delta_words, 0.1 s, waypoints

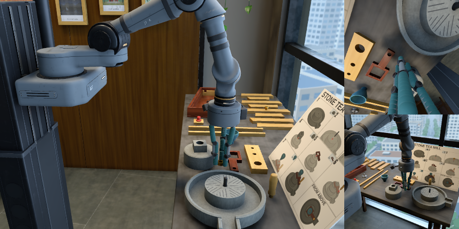R 159 501 858, 0 100 0, -30 0 -96, 20. Base. Camera 545, 0 37 93, 100 0 0

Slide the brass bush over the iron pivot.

R left 3 up 35 near 29 tipaway 0 close 6 B500500500
